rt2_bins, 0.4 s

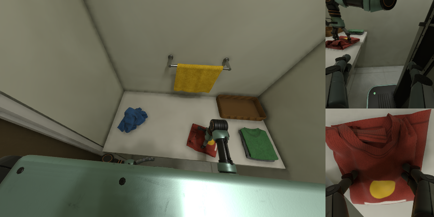R 382 -268 24, 1 -1 -100, 93 -37 1, 100, tips 0 -59 145, 12 58 147, -12 58 147. L 140 89 83, -12 -97 -22, -99 12 0, 126, tips 0 74 146, 12 -73 147, -12 -73 147. Base. Head 5 57. Camera 120 7 790, 54 5 -84, 9 -100 0

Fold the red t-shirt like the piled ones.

0 126 121 128 128 129 71 52 128 128 128 128 128 128 128 128 128 128 128 128 128 128 128 0 128 128 128 128 128 128 128 128 128 128 128 128 128 128
